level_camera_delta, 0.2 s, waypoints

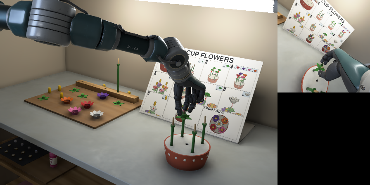R 155 394 944, 0 100 0, 67 0 75, 26, tips 15 26 125, 24 67 125, 7 68 125, -10 40 66, -22 39 60. Base. Camera 543, 1 34 94, 100 -3 0

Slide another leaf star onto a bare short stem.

R479480534500500500501t500500500i500500500m500500500r500500500l500500500 B500499500
